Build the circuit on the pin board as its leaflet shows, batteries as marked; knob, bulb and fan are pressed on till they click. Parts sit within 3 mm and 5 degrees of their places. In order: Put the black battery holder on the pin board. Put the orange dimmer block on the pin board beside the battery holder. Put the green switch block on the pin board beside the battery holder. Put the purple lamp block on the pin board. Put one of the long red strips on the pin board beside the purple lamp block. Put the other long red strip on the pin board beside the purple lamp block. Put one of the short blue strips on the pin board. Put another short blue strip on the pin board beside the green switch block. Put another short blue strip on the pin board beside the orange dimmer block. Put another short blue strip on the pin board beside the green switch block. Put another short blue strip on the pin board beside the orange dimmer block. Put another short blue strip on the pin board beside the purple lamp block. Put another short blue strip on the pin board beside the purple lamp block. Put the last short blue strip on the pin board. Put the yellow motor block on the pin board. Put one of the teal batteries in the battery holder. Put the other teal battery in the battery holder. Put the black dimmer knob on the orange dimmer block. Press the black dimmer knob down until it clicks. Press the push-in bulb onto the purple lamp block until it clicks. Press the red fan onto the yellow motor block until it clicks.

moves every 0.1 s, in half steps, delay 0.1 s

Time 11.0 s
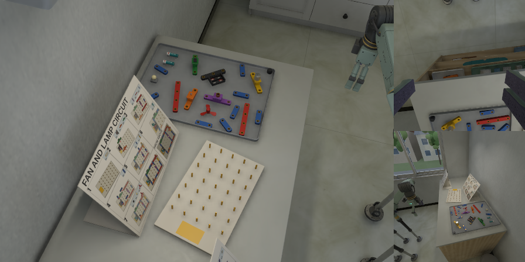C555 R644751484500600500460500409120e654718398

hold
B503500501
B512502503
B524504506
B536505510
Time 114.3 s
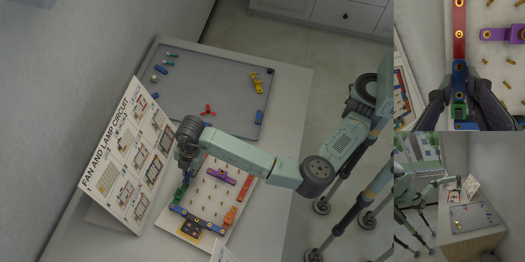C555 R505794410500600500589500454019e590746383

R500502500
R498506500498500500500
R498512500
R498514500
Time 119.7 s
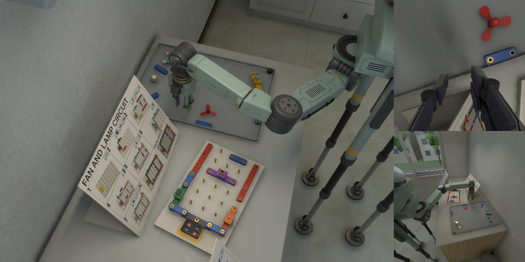C555 R496790482500600500580500440034e575744435

R447512577502518500500
R436510573500518500500
R428510561500516500500
R424510552500516502500
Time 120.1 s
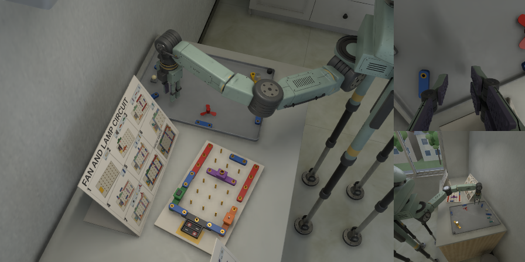C555 R484793498501600500571499430034e563745451

R429510540500514502500
R441506529499512502500
R463502517
R486500503
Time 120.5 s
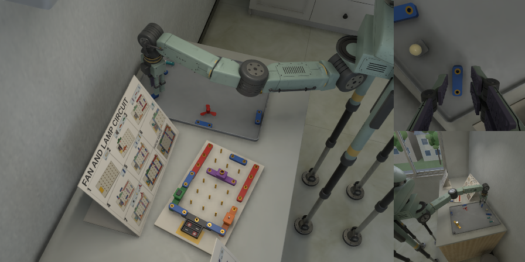C555 R470795506501600500564499423034e554746473

R497500497500500502500
hold
R500504498
R496520493
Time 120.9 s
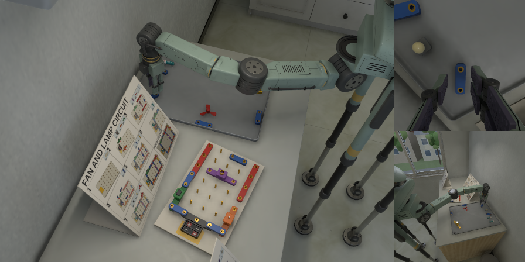C555 R469795506500600500564500423034e553746475

R493538487
R493544489
R494536493
R497526497
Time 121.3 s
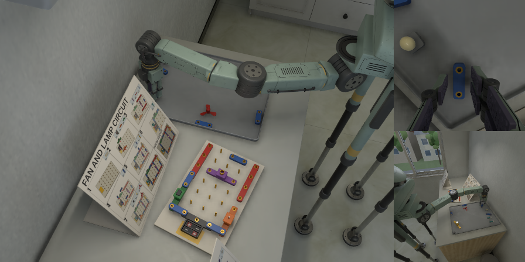C555 R468802504500600500564500423034e553749474

R500518500
R500510500
hold
hold
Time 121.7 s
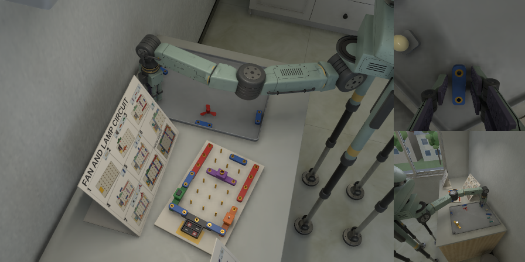C555 R468806504500600500564500423034e553751474

R500498500500500500477
hold
R500500500
hold
hold
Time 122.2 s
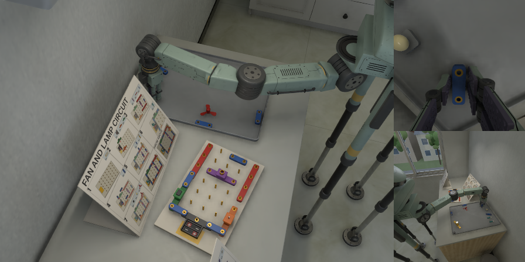C555 R468805504500600500564500423022e553751474

hold
hold
hold
R500498500
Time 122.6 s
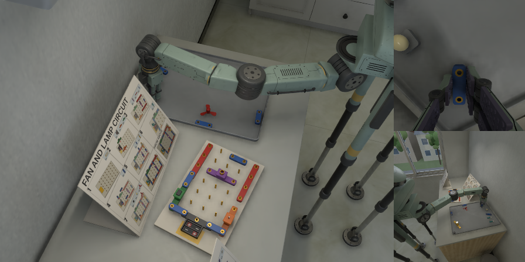C555 R468805504500600500564500423019e553751474

R500490500
R500478500
R500464500
R500458500
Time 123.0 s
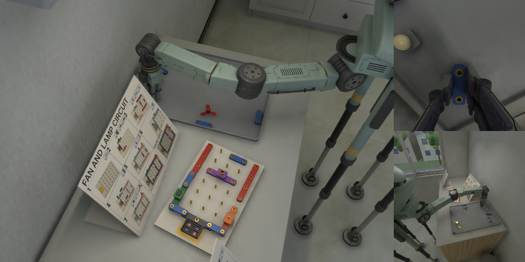C555 R468803504500600500564500423019e553750474

R500472502
hold
hold
hold
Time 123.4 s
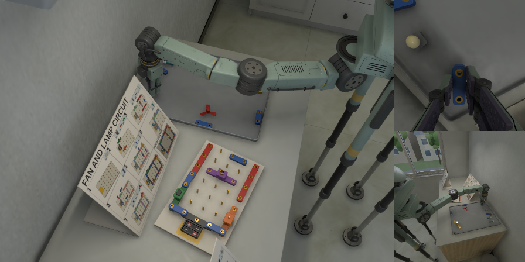C555 R468797504500600500564500423019e553747475

hold
hold
R501500498
hold
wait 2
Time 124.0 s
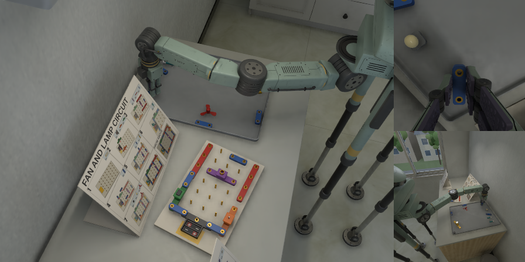C555 R468797504500600500564500423019e553747475

R507470494
R519446485
R544452462500496500500
R567480438500492500500
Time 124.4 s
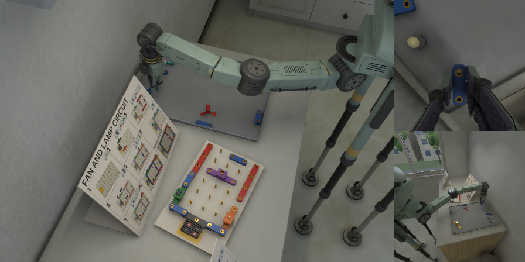C555 R471790502500600500564500423019e554744472

R578496423502490500500
R578498417501490498500
R574498414501490498500
R568500415501490498500
